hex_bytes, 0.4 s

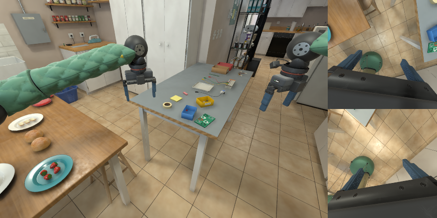R 434 291 461, 0 100 0, 95 0 30, 110. L -106 311 572, 0 100 0, 95 0 30, 110. Camera 591, 0 56 83, 100 0 0

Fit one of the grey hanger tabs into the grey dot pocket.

8BB80F8528057FC78C0007F77F2803800800800000
